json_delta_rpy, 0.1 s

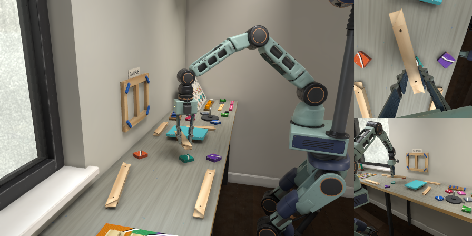R 542 269 903, -1 1 -100, -85 -53 0, 33. Base. Camera 136 1429 1362, 34 -90 -28, -93 -36 1

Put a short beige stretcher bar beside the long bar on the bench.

{"arm": {"position": {"x": -5.3, "y": 3.6, "z": 0.0}, "rotation": {"roll": 0.0, "pitch": 0.0, "yaw": 4.2}, "grip": 0.17}}
